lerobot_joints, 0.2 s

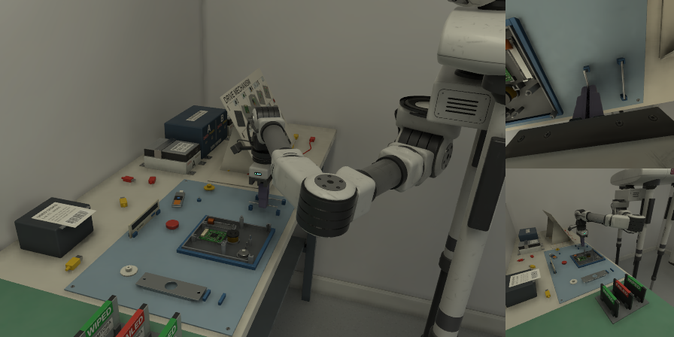R joints -77 89 84 131 87 94 117, 592 69 32, 0 0 -100, 14 -99 0, 3. Torso joints 600. Base. Camera 191 977 584, 39 -82 -42, -90 -44 3
{"j1.pos": -76.8, "j2.pos": 89.1, "j3.pos": 84.5, "j4.pos": 131.5, "j5.pos": 86.8, "j6.pos": 94.5, "j7.pos": 117.5, "grip.pos": 2, "t1.pos": 600.2, "forward.pos": 0.0, "left.pos": 0.0, "turn_left.pos": 0.0}

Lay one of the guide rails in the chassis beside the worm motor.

{"j1.pos": -79.2, "j2.pos": 90.3, "j3.pos": 82.0, "j4.pos": 127.6, "j5.pos": 84.6, "j6.pos": 95.9, "j7.pos": 123.4, "grip.pos": 0, "t1.pos": 600.1, "forward.pos": 0.0, "left.pos": 0.0, "turn_left.pos": 0.0}
